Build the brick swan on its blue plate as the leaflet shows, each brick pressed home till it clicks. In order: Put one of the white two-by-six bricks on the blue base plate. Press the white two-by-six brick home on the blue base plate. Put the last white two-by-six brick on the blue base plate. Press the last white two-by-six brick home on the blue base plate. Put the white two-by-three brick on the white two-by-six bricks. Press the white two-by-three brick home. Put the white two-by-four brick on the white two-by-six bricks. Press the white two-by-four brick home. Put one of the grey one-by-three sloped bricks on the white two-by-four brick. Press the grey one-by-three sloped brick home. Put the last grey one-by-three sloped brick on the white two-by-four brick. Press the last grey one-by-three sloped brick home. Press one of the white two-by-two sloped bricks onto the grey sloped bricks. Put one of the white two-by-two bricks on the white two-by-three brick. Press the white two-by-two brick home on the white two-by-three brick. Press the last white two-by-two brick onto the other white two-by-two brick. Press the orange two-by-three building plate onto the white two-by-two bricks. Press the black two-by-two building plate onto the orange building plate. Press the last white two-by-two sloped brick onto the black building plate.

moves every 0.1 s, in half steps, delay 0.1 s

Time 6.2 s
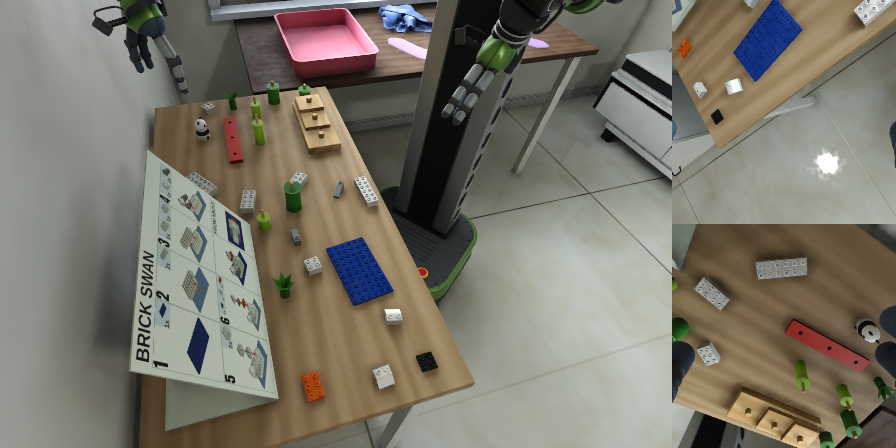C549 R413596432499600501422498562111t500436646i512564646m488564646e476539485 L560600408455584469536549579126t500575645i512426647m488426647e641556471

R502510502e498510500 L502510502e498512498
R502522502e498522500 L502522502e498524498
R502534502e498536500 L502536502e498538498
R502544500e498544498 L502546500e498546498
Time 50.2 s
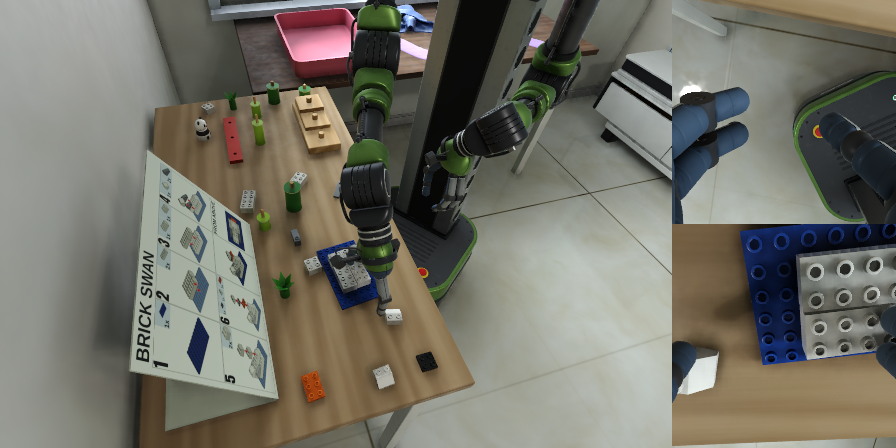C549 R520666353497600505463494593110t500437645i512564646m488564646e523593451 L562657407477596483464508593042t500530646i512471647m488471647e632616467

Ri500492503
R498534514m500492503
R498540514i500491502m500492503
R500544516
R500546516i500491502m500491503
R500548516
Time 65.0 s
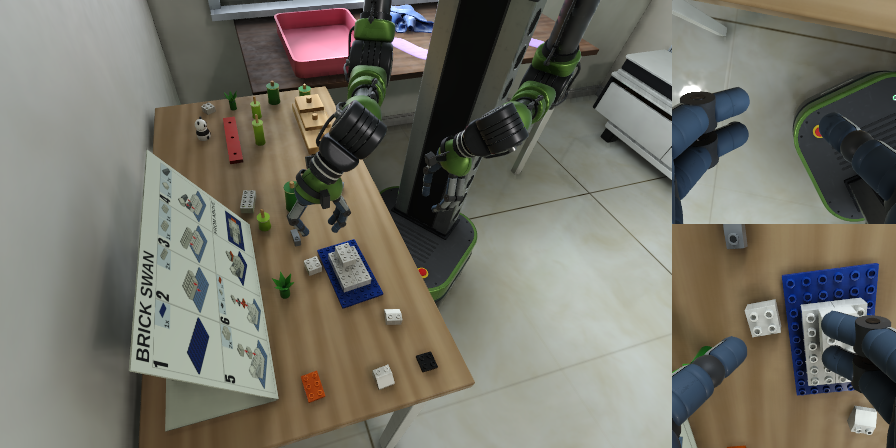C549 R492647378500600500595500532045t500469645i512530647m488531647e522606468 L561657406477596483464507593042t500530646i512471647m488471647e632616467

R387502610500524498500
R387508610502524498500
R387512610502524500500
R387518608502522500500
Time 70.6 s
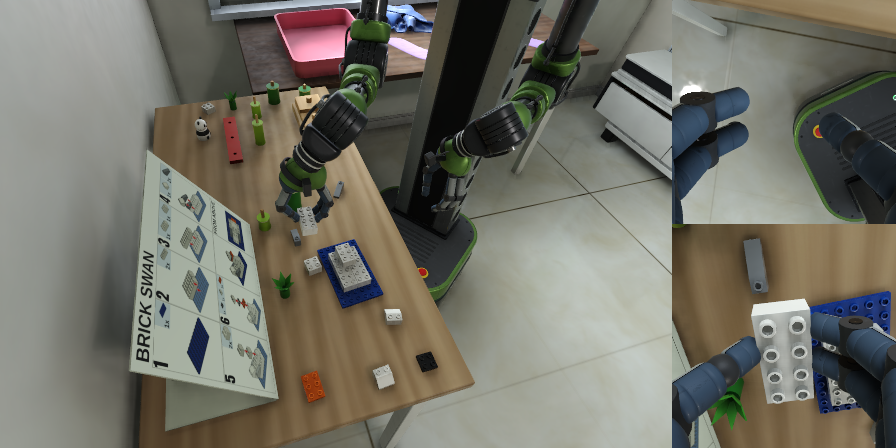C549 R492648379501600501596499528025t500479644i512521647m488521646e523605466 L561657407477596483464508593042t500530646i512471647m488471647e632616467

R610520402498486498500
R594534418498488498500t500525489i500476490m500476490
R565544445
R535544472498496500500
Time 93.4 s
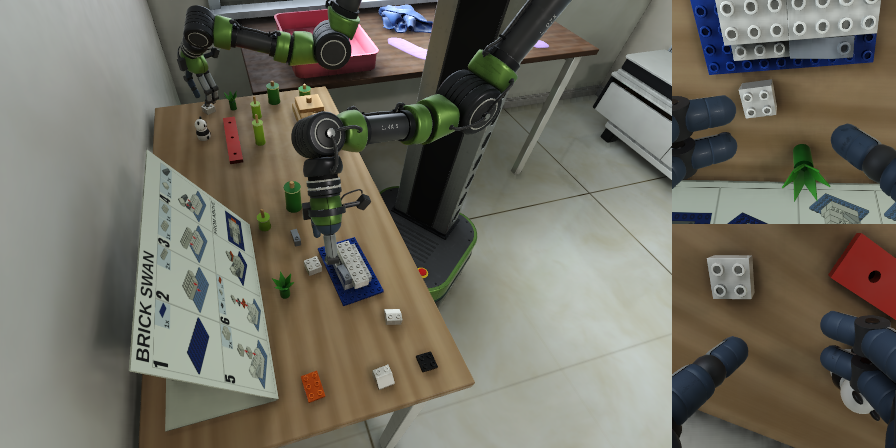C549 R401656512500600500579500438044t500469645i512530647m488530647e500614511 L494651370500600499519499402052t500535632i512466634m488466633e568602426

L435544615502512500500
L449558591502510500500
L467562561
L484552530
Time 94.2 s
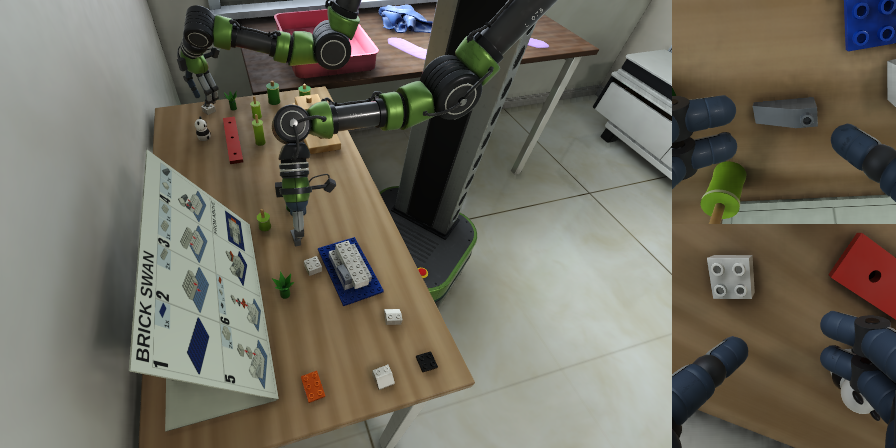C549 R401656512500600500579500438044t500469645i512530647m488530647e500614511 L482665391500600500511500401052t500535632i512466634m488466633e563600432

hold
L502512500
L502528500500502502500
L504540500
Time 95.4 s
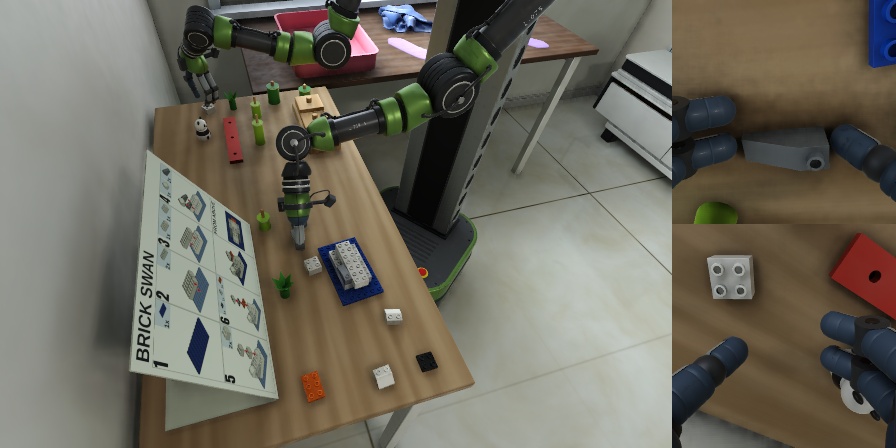C549 R401656512500600500579500438044t500469645i512530647m488530647e500614511 L482676391499600500510500401051t500535632i512466634m488466633e561598432

hold
Lt500496497i500504497m500504497
Lt500495497i500505497
Lm500504498
L502498500t500496499i500504499m500504499
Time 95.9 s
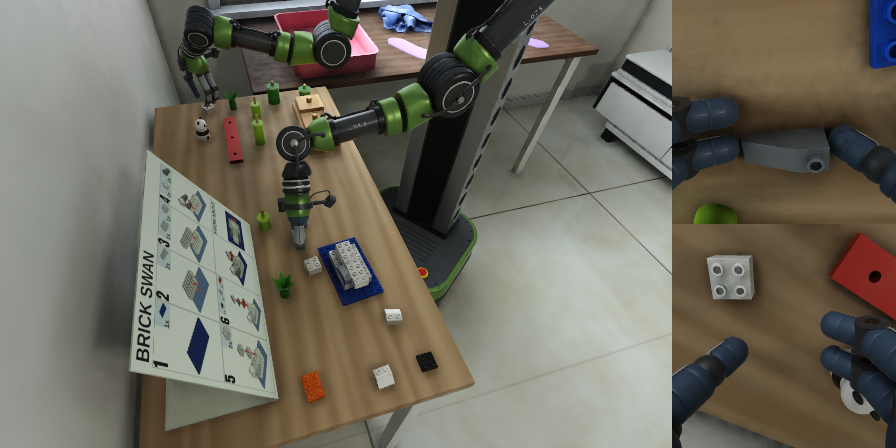C549 R401656512500600500579500438044t500469645i512530647m488530647e500614511 L482677391500600500510500401045t500531630i512469631m488469631e561598432

Lt500498499i500501499m500501499
Lt500495498i500503499m500504499
Lt500492497i500505498m500506498
Lt500492497i500505498m500507498
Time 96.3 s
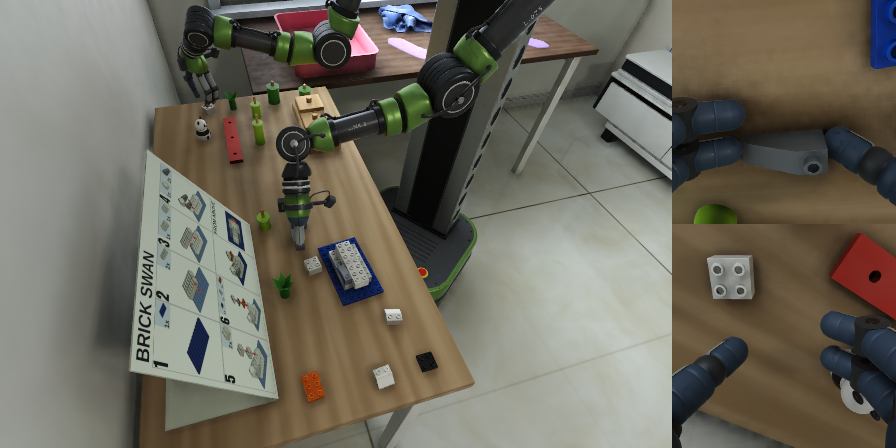C549 R401656512500600500579500438044t500469645i512530647m488530647e500614511 L482676391500600500510500401041t500529629i512472630m488470631e561598432

Lt500492498i500505499m500509498
hold
L504498500i500503500m500510497
L504496502
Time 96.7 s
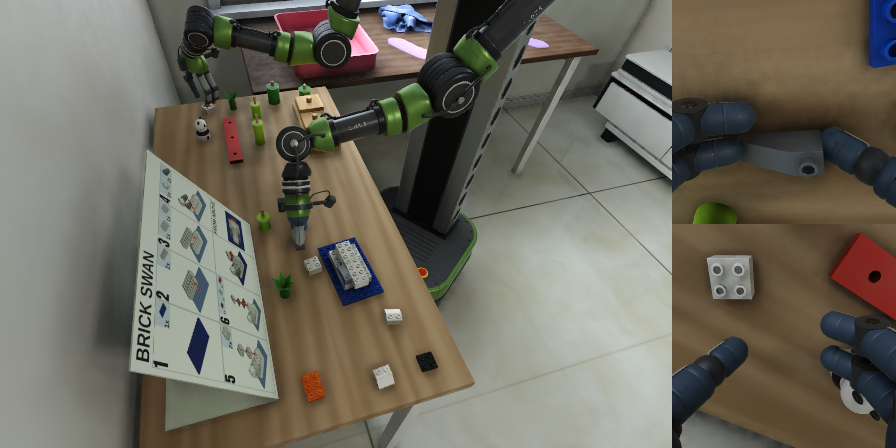C549 R401656512500600500579500438044t500469645i512530647m488530647e500614511 L482676391499600500510500401036t500527628i512477629m488470631e561598432

L504492502i500501500
L502482502t500495499m500509498
L504470500t500497500i500499501m500508498
L511446495t500499500i500497501m500507498
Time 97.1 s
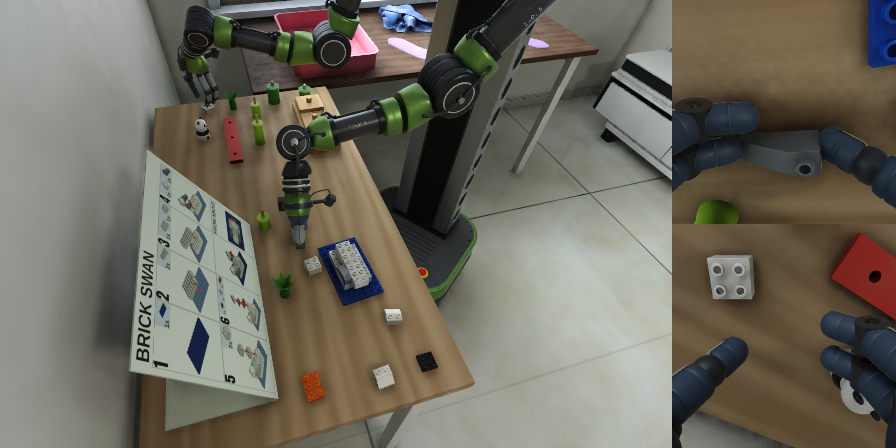C549 R401656512500600500579500438044t500469645i512530647m488530647e500614511 L482675391499600500510500401035t500526628i512479629m488469631e562599432

L524424487500498500500t500501501i500496502m500505498
L554416466500496500500i500496501
L587422445500494500500
L615436429500494500500t500498499i500499500m500505498
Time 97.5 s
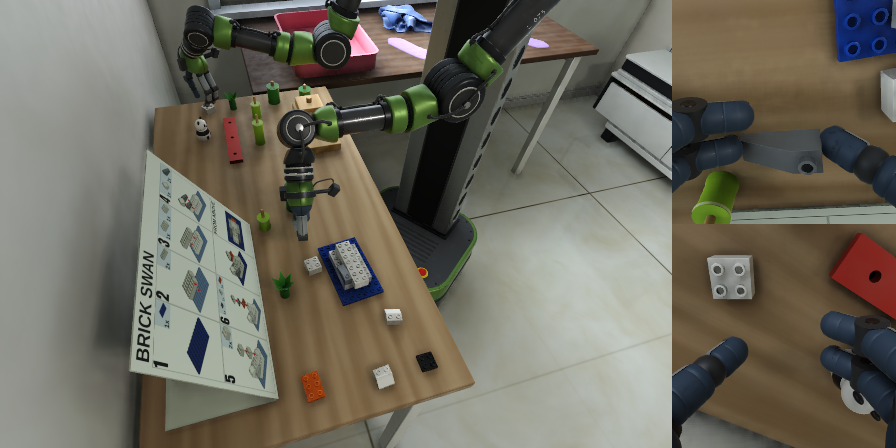C549 R401656512500600500579500438044t500469645i512530647m488530647e500614511 L487663388499600500512500401038t500528630i512475630m488470631e569604432

L628450420500492500500t500496498i500502499m500506498
L634466417500492498500t500494498i500503499m500507498
L632482420500492498500t500494498m500508497
L612510432i500503499m500509497
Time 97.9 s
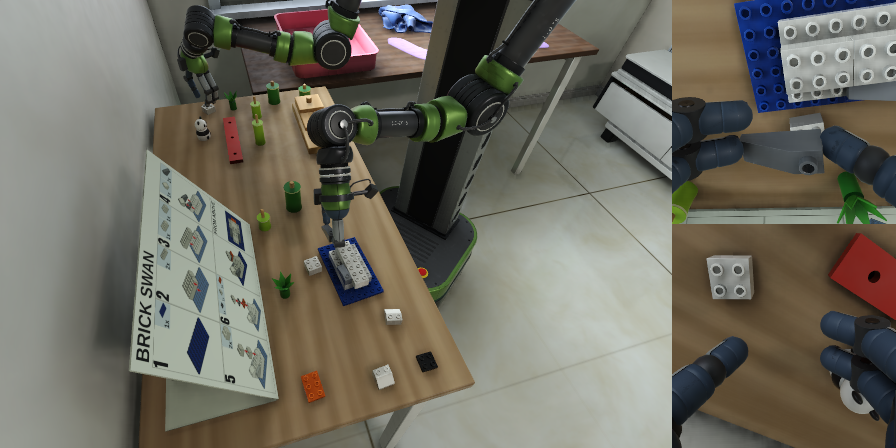C549 R401656512500600500579500438044t500469645i512530647m488530647e500614511 L507655374499600500516500401037t500527629i512476629m488470631e584611430

L588532448498496500500m500508497
L554542468t500497499i500500501m500507497
L528538483t500499500i500497501m500505498
L511526495
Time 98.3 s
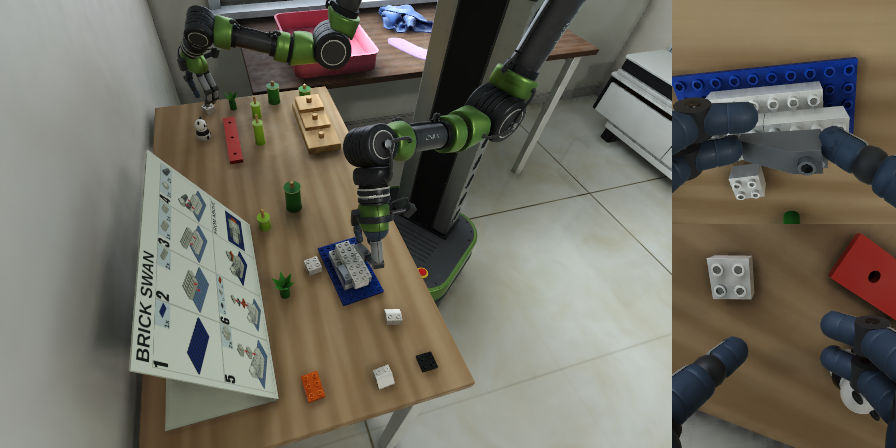C549 R401656512500600500579500438044t500469645i512530647m488530647e500614511 L521660366499600500518500402036t500527629i512478629m488470631e591613430

Lt500499500
hold
hold
hold
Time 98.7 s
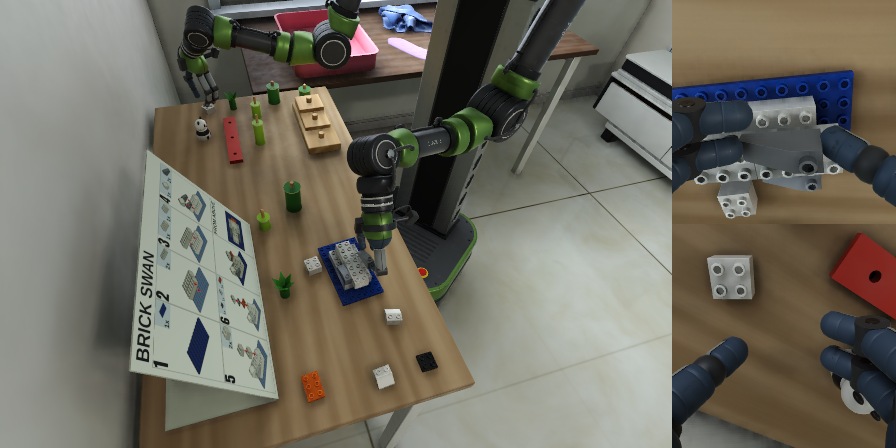C549 R401656512500600500579500438044t500469645i512530647m488530647e500614511 L522662366499600499518499402038t500528630i512475630m488470631e591614431

L504504496510504503500
L505512494517508508500
L505520494517508508500
L504526496m500506498
L502524498
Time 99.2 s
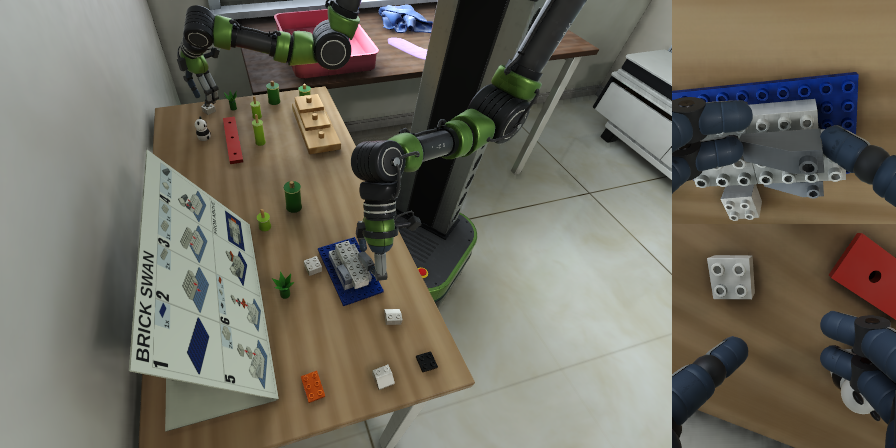C549 R401656512500600500579500438044t500469645i512530647m488530647e500614511 L522664365496600507514508401038t500528630i512475630m488470631e591613429

L500522500
L500516500
L500514500
hold
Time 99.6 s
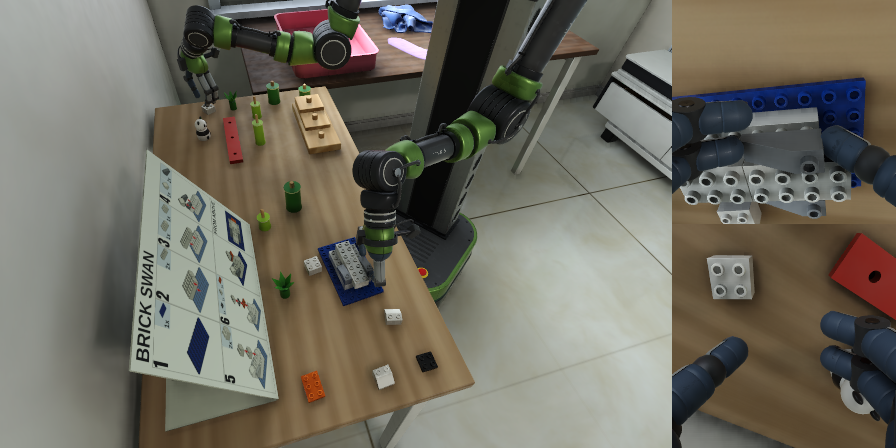C549 R401656512500600500579500438044t500469645i512530647m488530647e500614511 L522668365496600508514508401038t500528630i512475630m488471631e591613429

hold
hold
Lm500504499
L502496500t500499500m500501500
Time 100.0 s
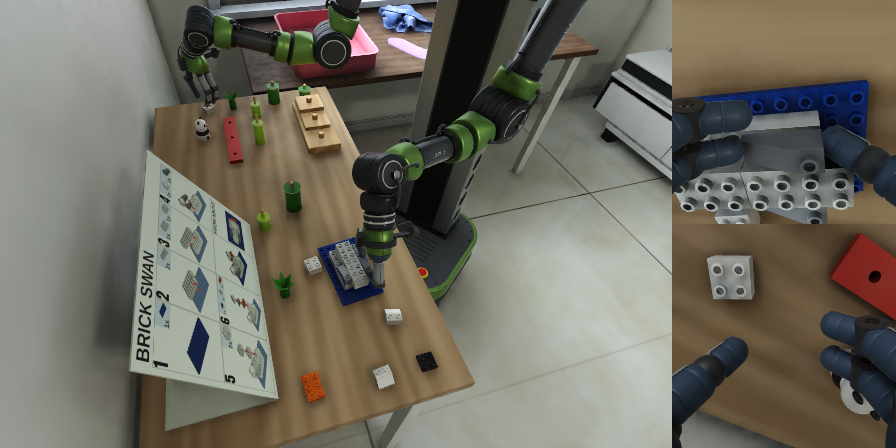C549 R401656512500600500579500438044t500469645i512530647m488530647e500614511 L522669365496600508514508401038t500528630i512475630m488471631e591613429

L502494500t500501500i500499500m500499500
L502492500t500503500i500498500m500498500
L502484500t500504500i500496500m500496501
L504476500t500506502i500493502m500495504
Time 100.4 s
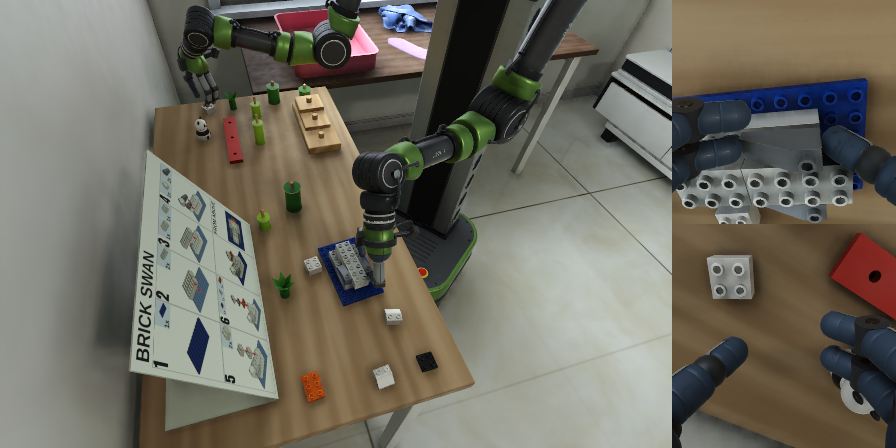C549 R401656512500600500579500438044t500469645i512530647m488530647e500614511 L522668365496600508514508401042t500531630i512473630m488469631e591613429

L502472498491496495500i500493503m500497502
L502472496483492492500t500503502
L500478496485492492500i500497502
hold
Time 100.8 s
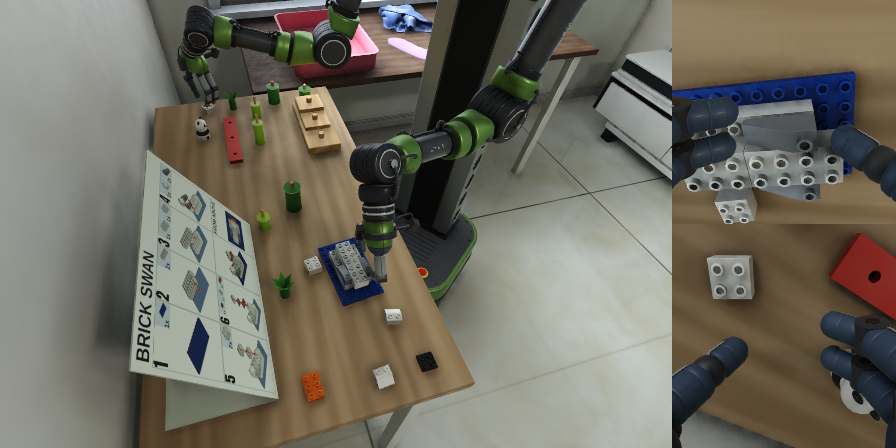C549 R401656512500600500579500438044t500469645i512530647m488530647e500614511 L522663364499600501517501402051t500535632i512467633m488466633e591613430

hold
hold
hold
hold
L515500490500476500500
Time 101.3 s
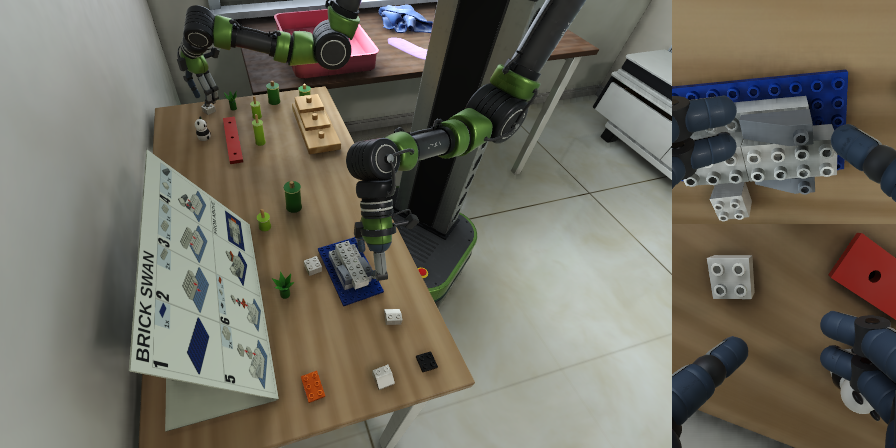C549 R401656512500600500579500438044t500469645i512530647m488530647e500614511 L522663364500600500518500402052t500535632i512466633m488466633e590613430

L525500477500452500500
L529502473498446500500
L523506476498456500500
L515508488500474500500
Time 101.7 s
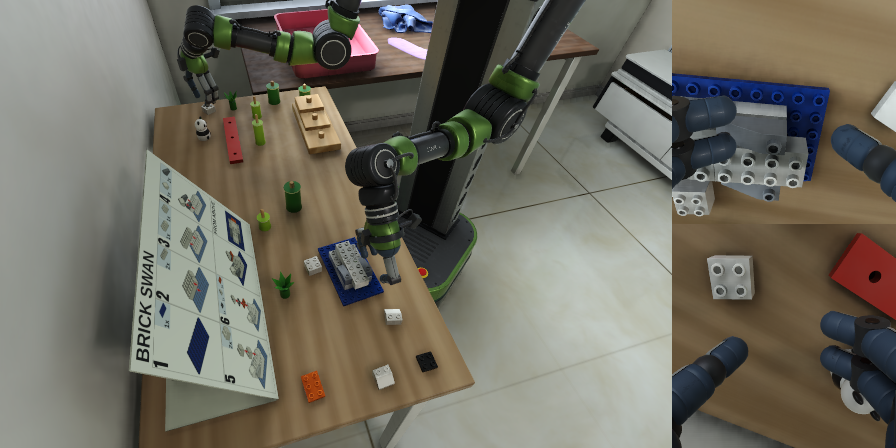C549 R401656512500600500579500438044t500469645i512530647m488530647e500614511 L525663361500600500540500408052t500535632i512466633m488466633e589612427

L509510495500486500500
L504510498
L502512500
L504514500
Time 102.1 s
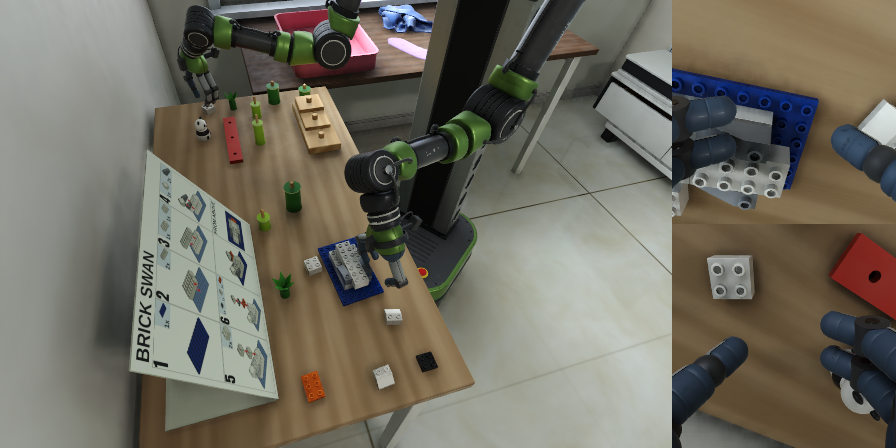C549 R401656512500600500579500438044t500469645i512530647m488530647e500614511 L526665359500600500548500412052t500535632i512466633m488466632e588611426

L504518502m500500501
L506520503m500499502
L506520503m500499503
hold
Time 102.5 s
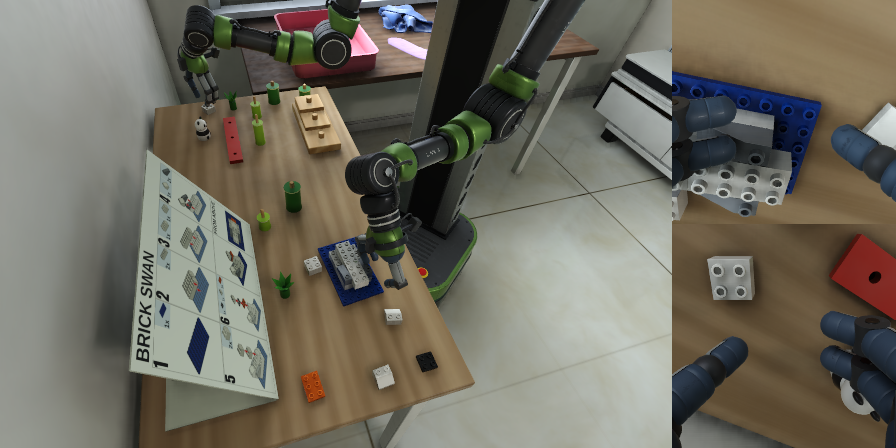C549 R401656512500600500579500438044t500469645i512530647m488530647e500614511 L526666360499600500548500412052t500535632i512466633m488466631e588612426

Lm500499504
L506516501500500496500m500498505
Lm500498506
hold
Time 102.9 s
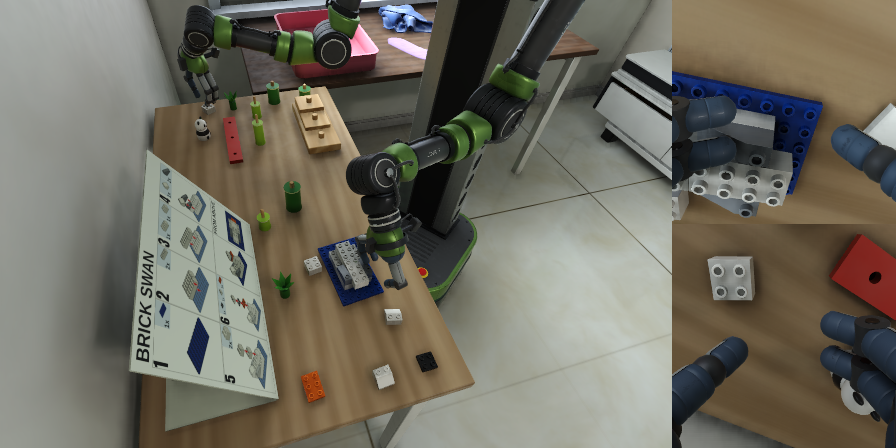C549 R401656512500600500579500438044t500469645i512530647m488530647e500614511 L526667360499600500548501412052t500535632i512466633m488467631e588611426

Lm500497507
L506508501t500499500m500501501
L504496498t500496499i500503500m500504500
L502486498t500492497i500505498m500506498
L502478498498500498500t500490497i500507498m500508498
L502468500t500492496i500506497
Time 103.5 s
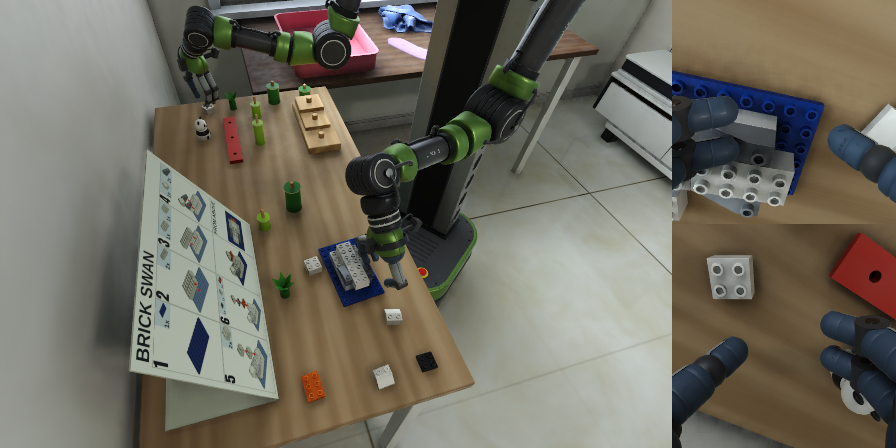C549 R401656512500600500579500438044t500469645i512530647m488530647e500614511 L526666359500600500548501412043t500530630i512469633m488470630e588611426

L502466502t500503500i500499499m500498501
L502458500498490502500
L502452498496472504500t500506501i500497500
L505450493492444513500
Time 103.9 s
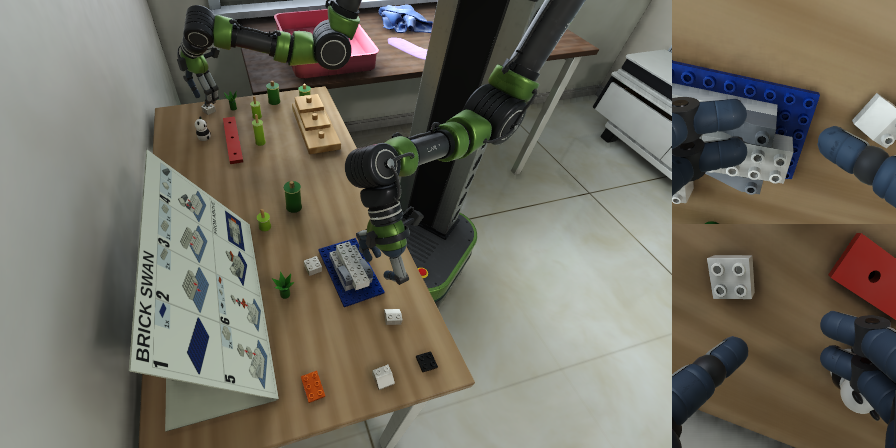C549 R401656512500600500579500438044t500469645i512530647m488530647e500614511 L526660359499600499551500414042t500530629i512471631m488471631e587611426

L508460487485418526500
L512472483481402540500
L514484479480396550500
L515492478483394558500
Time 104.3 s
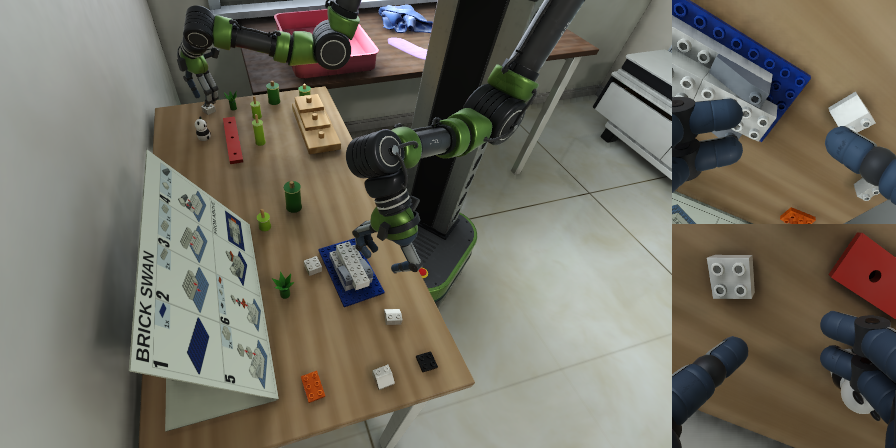C549 R401656512500600500579500438044t500469645i512530647m488530647e500614511 L527653357486598488584505445044t500531629i512470631m488470631e589612426

L513498475489394563500
L513502475499394566500
L511502475507394565500
L511504477519394565500
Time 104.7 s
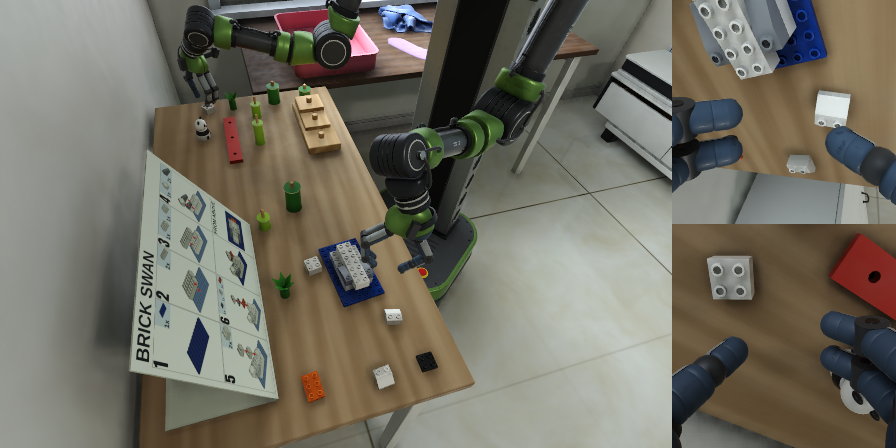C549 R401656512500600500579500438044t500469645i512530647m488530647e500614511 L528653353465588467593537501044t500531629i512470631m488470631e595614427

L510504479527396561500
L510504479538396557500
L510502479545396549500
L508500479552394542500
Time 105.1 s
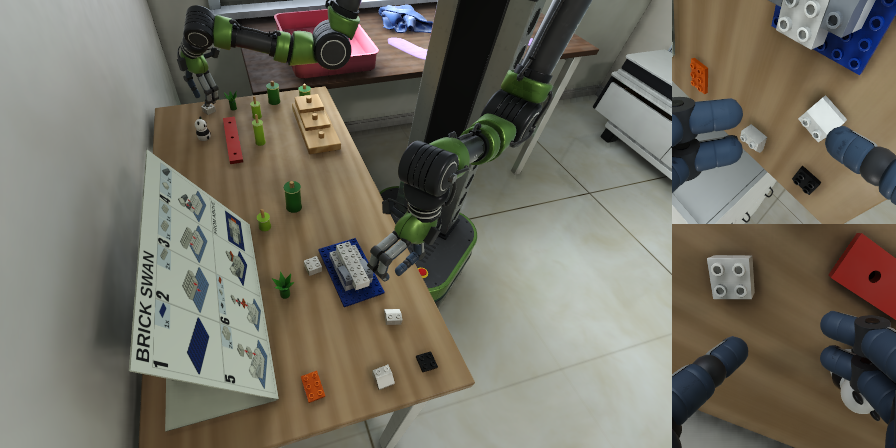C549 R401656512500600500579500438044t500469645i512530647m488530647e500614511 L529653349460580456556559557044t500531629i512470631m488470631e598614426

L508500479558394535500
L508500479561394527500
L508500479562394521500
L508502481561394513500
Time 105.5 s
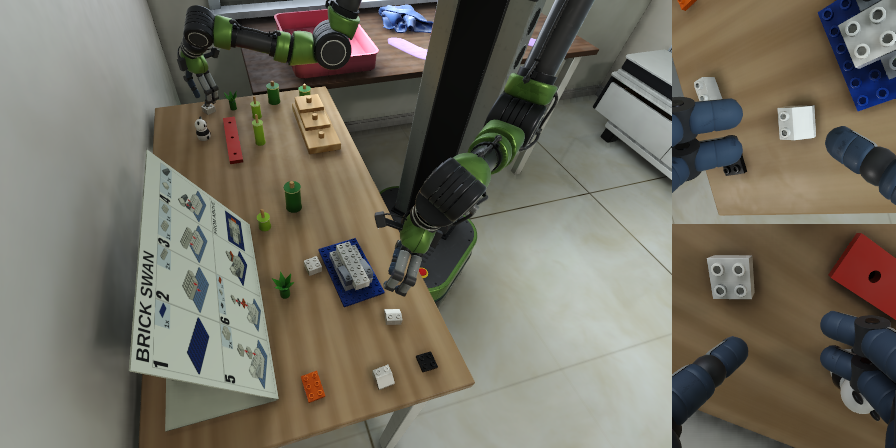C549 R401656512500600500579500438044t500469645i512530647m488530647e500614511 L530654345467586460505544590044t500531629i512470631m488470631e597613421

L508504481560392507500
L508506479556388502500
L508510479551386498500
L508514479545384493500
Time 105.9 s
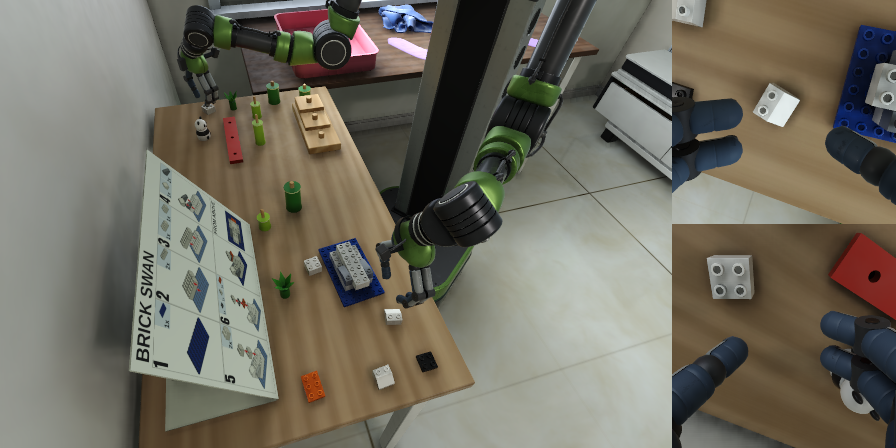C549 R401656512500600500579500438044t500469645i512530647m488530647e500614511 L531655342485597479439508579044t500531629i512470631m488470631e596609412

L506520481539384490500
L506522485531388489500
L505526489521400492500
L503528494513422495500
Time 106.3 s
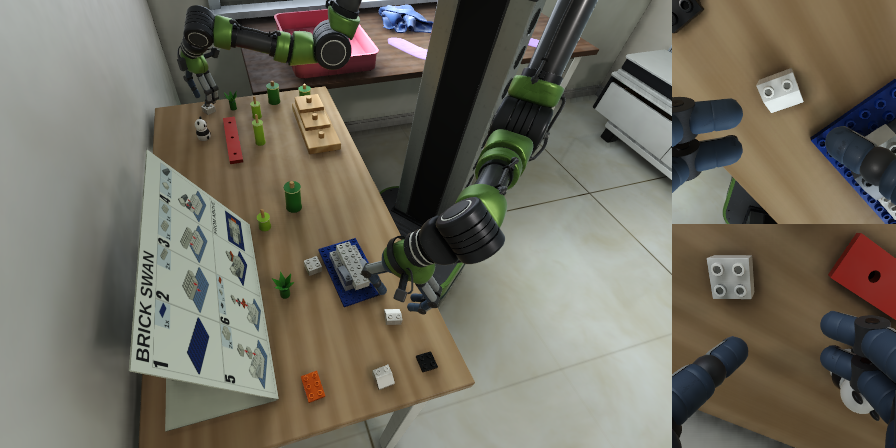C549 R401656512500600500579500438044t500469645i512530647m488530647e500614511 L533659338500600496403501525044t500531629i512470631m488470631e595608410

L502530498504452498500
L502524500500476498500
hold
L502506500
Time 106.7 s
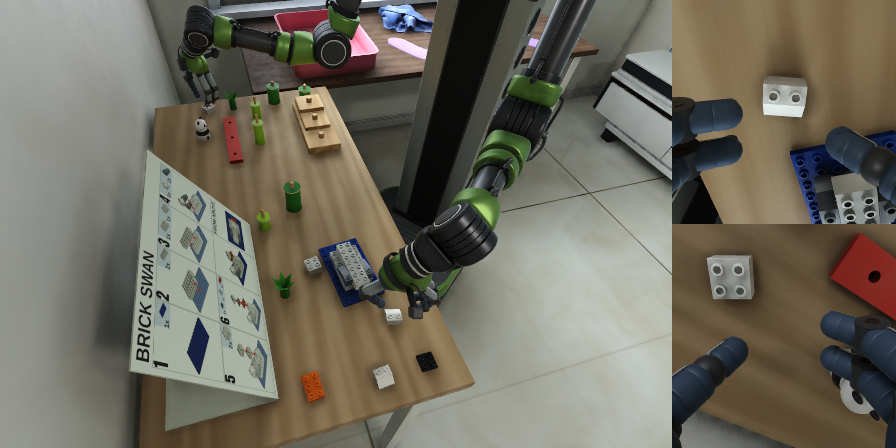C549 R401656512500600500579500438044t500469645i512530647m488530647e500614511 L533663338502600500400502497044t500531629i512470631m488470631e595609412

hold
hold
hold
L504520502500500502500
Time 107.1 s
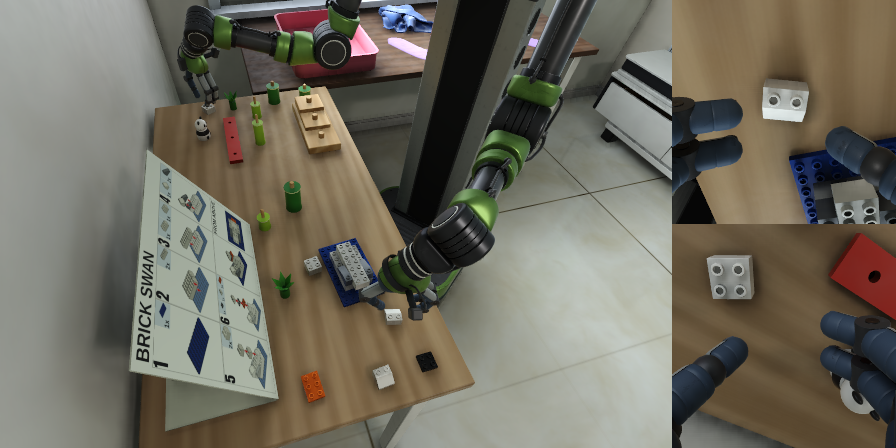C549 R401656512500600500579500438044t500469645i512530647m488530647e500614511 L533664338502600500400502496044t500531629i512470631m488470631e595609412

L504540502
L504554502
L502550500
L502540500
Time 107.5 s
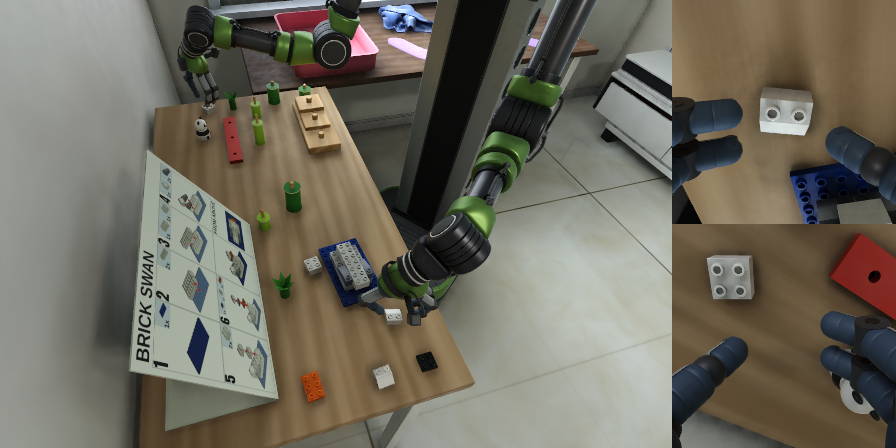C549 R401656512500600500579500438044t500469645i512530647m488530647e500614511 L533671338502600500400502496044t500531629i512470631m488470631e595609412

L502526500
L502514500
hold
hold
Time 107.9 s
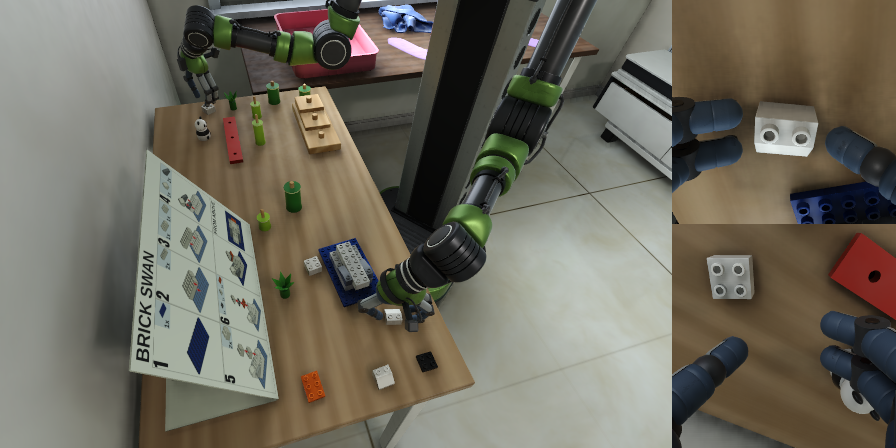C549 R401656512500600500579500438044t500469645i512530647m488530647e500614511 L533675338502600500400502496044t500531629i512470631m488470631e595609412

hold
Lt500496500i500505500m500504500
Lt500495500m500505500
Lt500495500i500505500m500505500
Lt500495500i500505500m500505500
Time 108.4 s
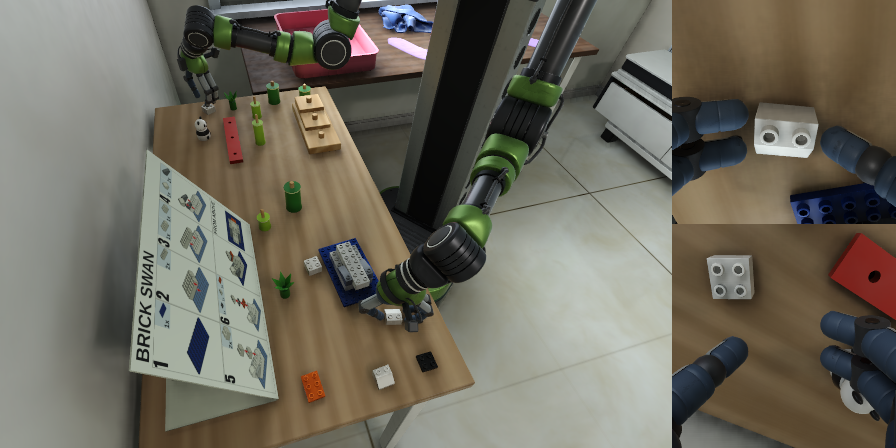C549 R401656512500600500579500438044t500469645i512530647m488530647e500614511 L533675338502600500400502496037t500528629i512474631m488473631e595609412

Lt500495500i500505500m500505500
Lt500495500i500505500m500505500
Lt500495500i500505500m500505500
Lt500498499i500502499m500502499
Lt500492496i500506497m500506497
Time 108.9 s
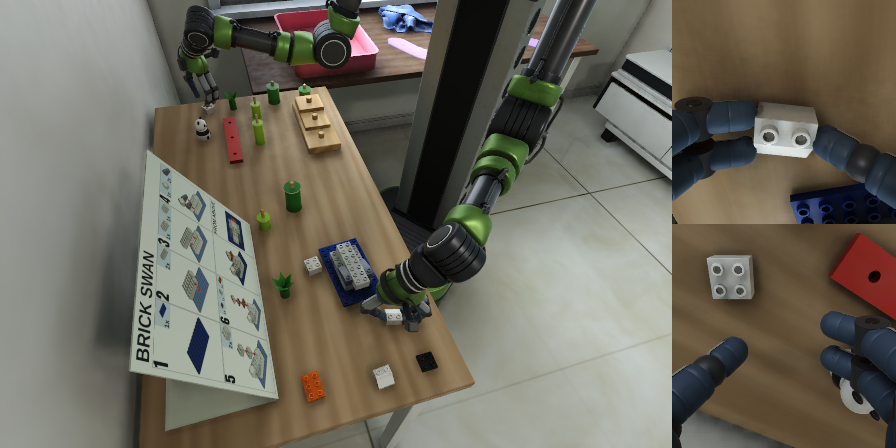C549 R401656512500600500579500438044t500469645i512530647m488530647e500614511 L533675338502600500400502496028t500523630i512478631m488478631e595609412

Lt500487492i500510495m500509495
Lt500485491i500511494m500510495
Li500512494m500511495
L502496502t500487494
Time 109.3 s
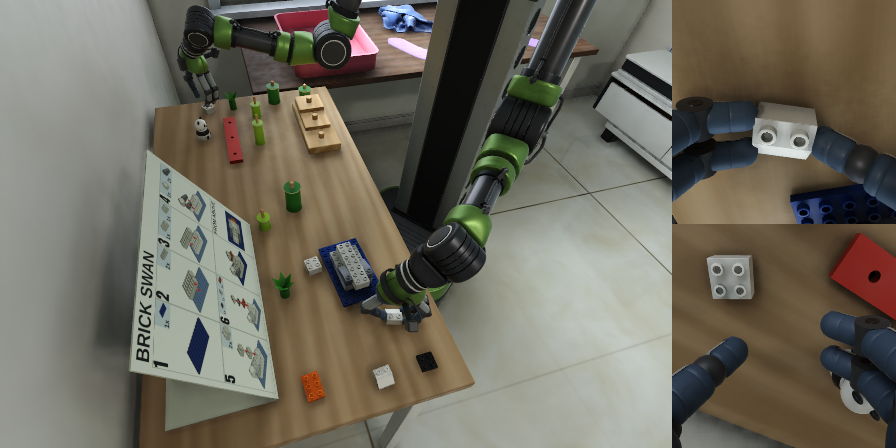C549 R401656512500600500579500438044t500469645i512530647m488530647e500614511 L533675338502600500400502496025t500521628i512478631m488479630e595609412

L502494502
L502490502
L502484500
L502474500
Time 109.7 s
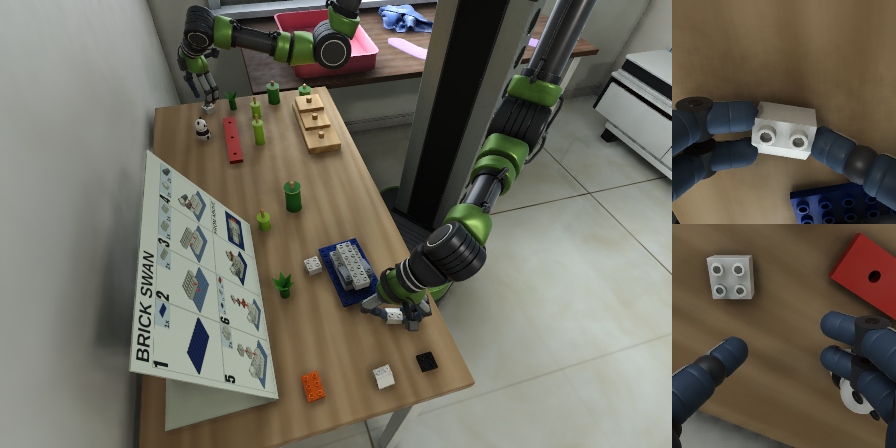C549 R401656512500600500579500438044t500469645i512530647m488530647e500614511 L533674338502600500400501496025t500521628i512478631m488479630e595609412

L500452502500498500500
L495430509500492500500
L475416529500482500500
L454414551502470500500
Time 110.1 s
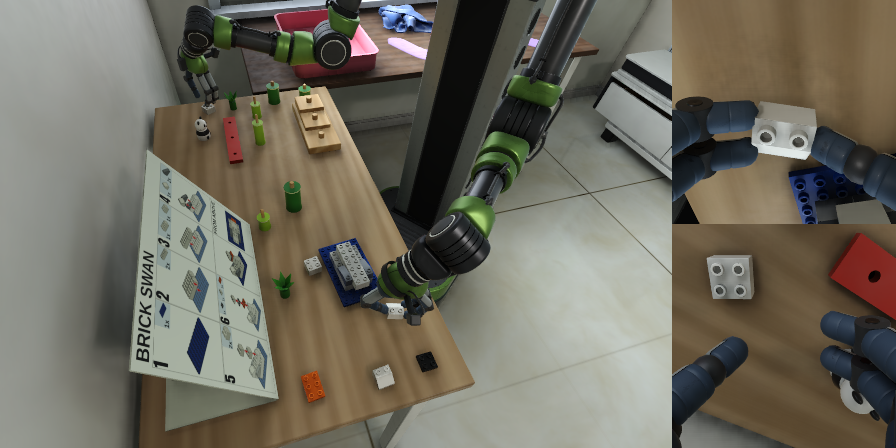C549 R401656512500600500579500438044t500469645i512530647m488530647e500614511 L532666339502600500400501494025t500521628i512478631m488479630e595610414

L436424571502462500500
L426440580500458500500
L431476573500464500500
L445510558500472500500
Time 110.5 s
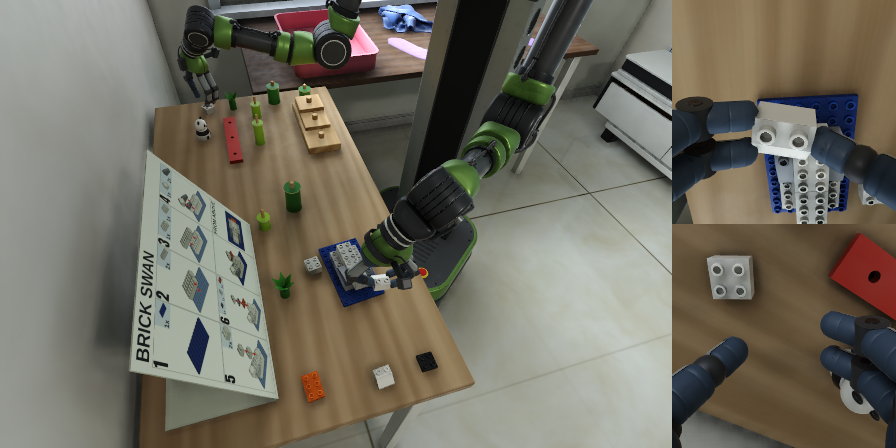C549 R401656512500600500579500438044t500469645i512530647m488530647e500614511 L521654350502600500404502473025t500521628i512478631m488479630e593611421

L468530535500482502500
L488532517
L499522506
hold
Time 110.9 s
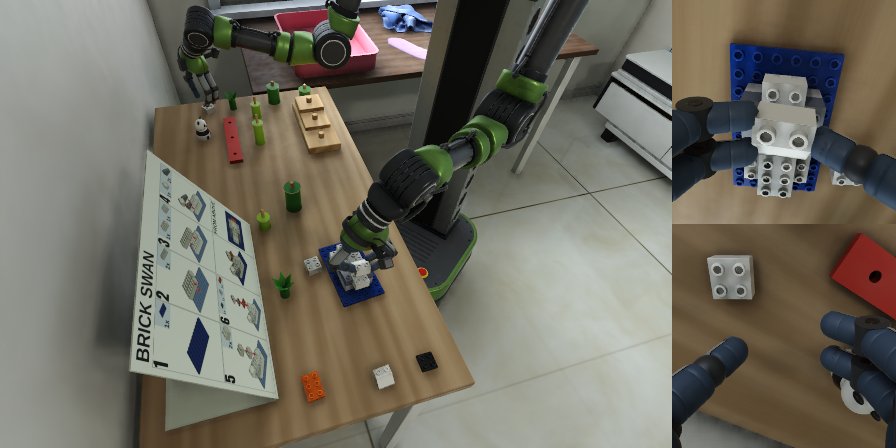C549 R401656512500600500579500438044t500469645i512530647m488530647e500614511 L516657356501600500407501463025t500521628i512478631m488479630e592612423

hold
L502500500
hold
hold
L504506496503498492500t500488495i500513494m500512495
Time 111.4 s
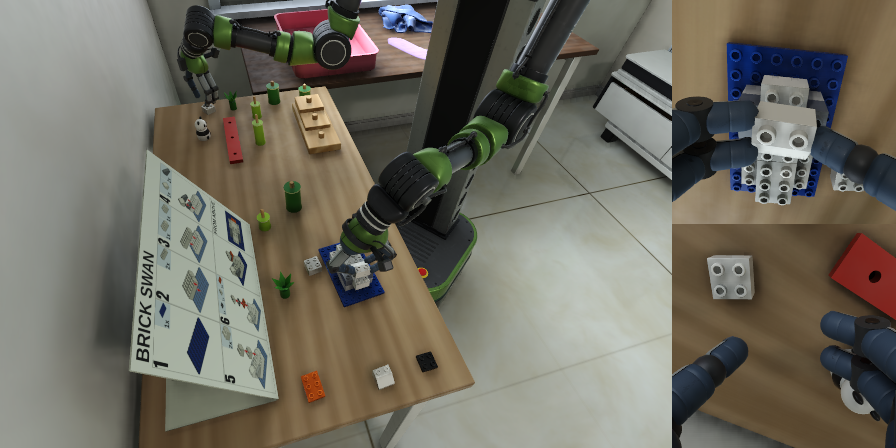C549 R401656512500600500579500438044t500469645i512530647m488530647e500614511 L516659356501600500407501463025t500521628i512478631m488479630e593612423

L505512494508494487500
L505518494
L502518496
L504516498
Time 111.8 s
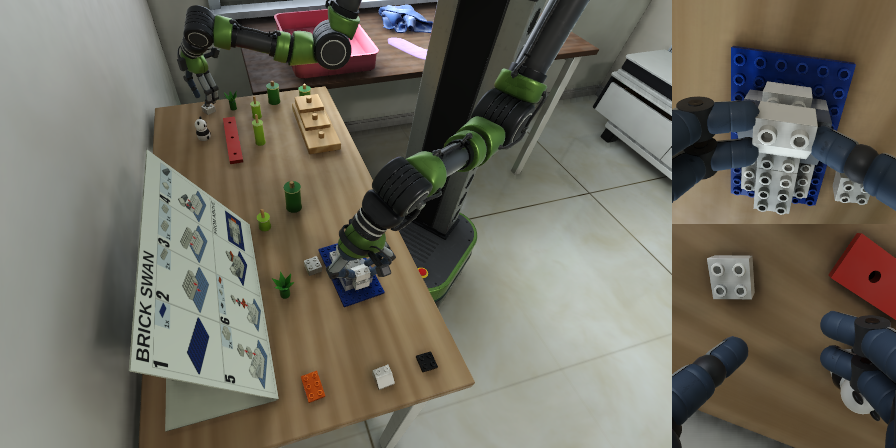C549 R401656512500600500579500438044t500469645i512530647m488530647e500614511 L516662355507600504408508461025t500521628i512479631m488479630e590611421

L504512500
L504510500
L502510502
L504512502
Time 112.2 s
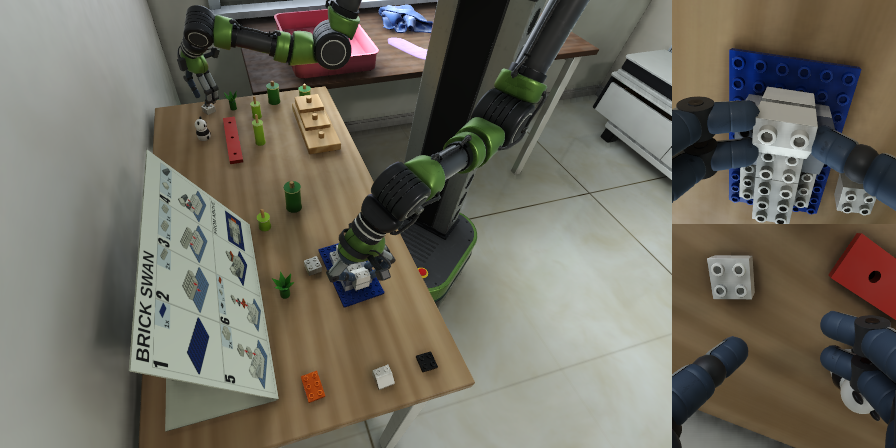C549 R401656512500600500579500438044t500469645i512530647m488530647e500614511 L516663355507600504408508461025t500521628i512479631m488479630e590611421

L504516502500500498500
L506520503
L506520505
L506516505
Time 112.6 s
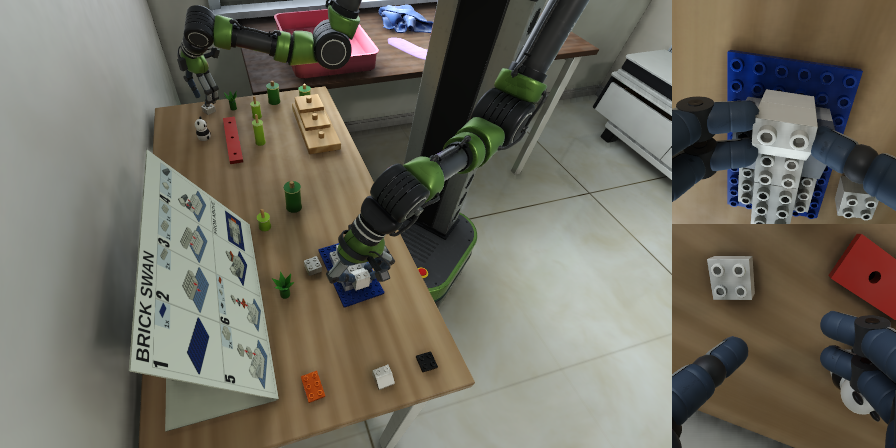C549 R401656512500600500579500438044t500469645i512530647m488530647e500614511 L516664355507600503408508461025t500521628i512479630m488479630e590611421

hold
L506516505
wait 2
R498494514500502500500m500501500 L504508502t500494498i500507497m500506498
R494492532500506498500 L502500500498500500500t500500501i500501500m500501500
R489496561498514496500 L502498500t500502500i500499500m500499500
